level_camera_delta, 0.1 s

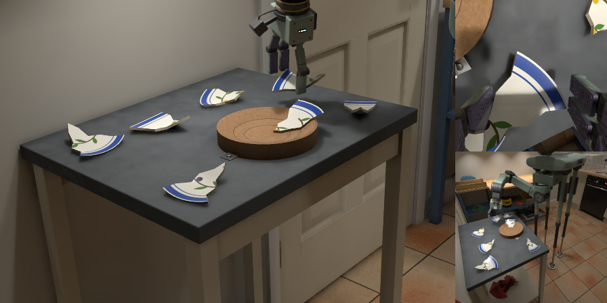R 103 425 1330, -3 97 23, -39 -22 89, 83. Base. Camera 496, -2 40 92, 100 5 0

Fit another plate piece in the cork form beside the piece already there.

R492497480512539510494 B500500500
